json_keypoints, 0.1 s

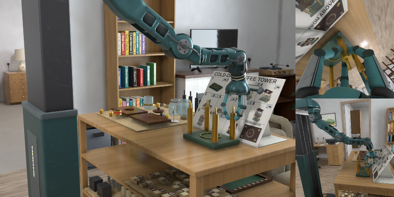R 614 -57 938, -25 -11 -96, -89 -36 27, 19, tips 0 -17 151, 13 8 151, -18 10 153. Base. Camera -428 -1109 1273, 51 84 -18, 86 -52 -1
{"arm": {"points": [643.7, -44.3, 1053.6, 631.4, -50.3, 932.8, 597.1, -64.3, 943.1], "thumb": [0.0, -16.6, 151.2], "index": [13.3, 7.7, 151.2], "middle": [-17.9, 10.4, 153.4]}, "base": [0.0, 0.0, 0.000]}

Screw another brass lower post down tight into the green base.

{"arm": {"points": [642.4, -41.9, 1053.0, 629.7, -47.9, 932.2, 594.5, -62.1, 943.0], "thumb": [0.0, -17.4, 151.0], "index": [14.1, 7.5, 151.0], "middle": [-18.6, 10.2, 153.2]}}
